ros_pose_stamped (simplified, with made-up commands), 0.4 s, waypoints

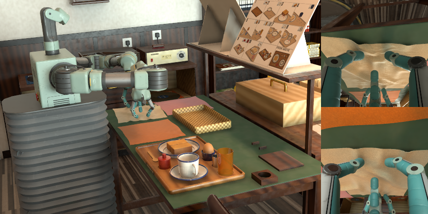R 415 -16 27, 5 26 -97, -77 62 13, 47, tips 0 -32 147, 27 16 146, -27 16 147. L 429 148 26, -3 -26 -97, 92 36 -13, 47, tips 0 31 146, 27 -16 146, -27 -16 147. Base. Camera -201 -2000 702, 32 90 -30, 93 -36 -6
right_pose: {position: {x: 0.4154, y: -0.0161, z: 0.0265}, orientation: {x: -0.421, y: 0.898, z: 0.106, w: 0.077}}
right_gripper: {position: 0.0470}
right_thumb: {thumb_x: 0.0000, thumb_y: -0.0315, thumb_z: 0.1467}
right_index: {index_x: 0.0274, index_y: 0.0157, index_z: 0.1465}
right_middle: {middle_x: -0.0271, middle_y: 0.0158, middle_z: 0.1466}
left_pose: {position: {x: 0.4292, y: 0.1481, z: 0.0255}, orientation: {x: 0.552, y: 0.823, z: -0.117, w: 0.058}}
left_gripper: {position: 0.0466}
left_thumb: {thumb_x: 0.0000, thumb_y: 0.0312, thumb_z: 0.1464}
left_index: {index_x: 0.0273, index_y: -0.0159, index_z: 0.1463}
left_middle: {middle_x: -0.0270, middle_y: -0.0155, middle_z: 0.1469}
base: {forward: 0.0000, left: 0.0000, turn_left: 0.000}

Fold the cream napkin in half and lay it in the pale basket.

right_pose: {position: {x: 0.4153, y: -0.0163, z: 0.0162}, orientation: {x: -0.420, y: 0.898, z: 0.106, w: 0.077}}
right_gripper: {position: 0.0471}
right_thumb: {thumb_x: 0.0000, thumb_y: -0.0310, thumb_z: 0.1468}
right_index: {index_x: 0.0278, index_y: 0.0158, index_z: 0.1466}
right_middle: {middle_x: -0.0274, middle_y: 0.0162, middle_z: 0.1464}
left_pose: {position: {x: 0.4298, y: 0.1476, z: 0.0153}, orientation: {x: 0.552, y: 0.823, z: -0.116, w: 0.059}}
left_gripper: {position: 0.0470}
left_thumb: {thumb_x: 0.0000, thumb_y: 0.0314, thumb_z: 0.1464}
left_index: {index_x: 0.0275, index_y: -0.0158, index_z: 0.1461}
left_middle: {middle_x: -0.0271, middle_y: -0.0158, middle_z: 0.1465}
base: {forward: -0.0001, left: 0.0001, turn_left: 0.000}
